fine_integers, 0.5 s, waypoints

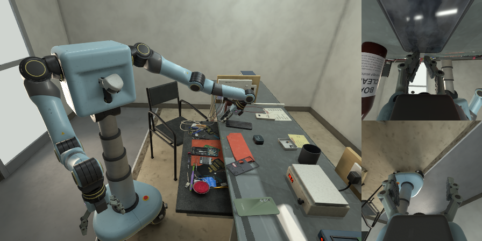R 514 -242 99, -1 0 -100, 0 -100 0, 104. L 337 618 95, -49 -30 -82, 54 -84 -1, 11. Camera 1007 -306 732, -66 56 -49, 65 76 -1
51353,-24177,9905,31402,-4,-182,10400,33734,61807,9475,27342,8003,-8723,1095

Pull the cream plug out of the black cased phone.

51368,-24161,9901,31399,-4,-188,10400,32330,61381,9268,26960,7503,-9763,41
